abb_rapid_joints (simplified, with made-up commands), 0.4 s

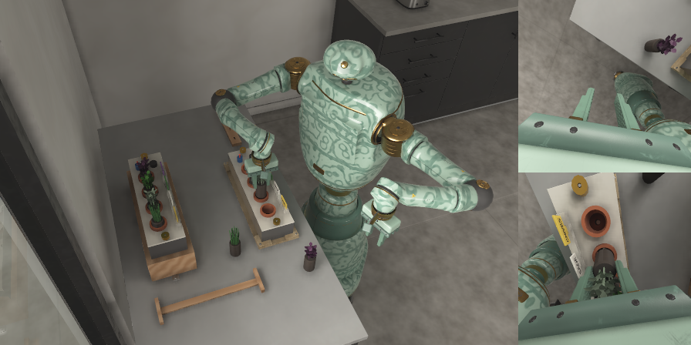R joints 88 21 -83 108 -137 119 -24, 408 -46 161, 0 -1 -100, 94 -35 0, 38. L joints 82 90 -62 126 144 -128 -100, 330 408 242, -1 0 -100, -5 -100 0, 38. Torso joints 353. Base. Camera 1163 839 1438, -44 -53 -72, -77 64 0
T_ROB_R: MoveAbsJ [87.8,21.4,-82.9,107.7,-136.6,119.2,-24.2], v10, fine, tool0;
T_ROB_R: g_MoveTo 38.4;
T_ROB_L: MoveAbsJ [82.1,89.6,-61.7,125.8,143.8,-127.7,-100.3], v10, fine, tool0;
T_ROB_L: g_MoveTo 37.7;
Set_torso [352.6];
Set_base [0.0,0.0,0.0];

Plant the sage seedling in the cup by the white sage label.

T_ROB_R: MoveAbsJ [83.7,21.5,-83.9,107.4,-139.9,117.0,-23.8], v100, fine, tool0;
T_ROB_R: g_MoveTo 0.0;
T_ROB_L: MoveAbsJ [82.2,89.6,-61.6,125.8,144.2,-128.0,-100.1], v10, fine, tool0;
Set_torso [351.6];
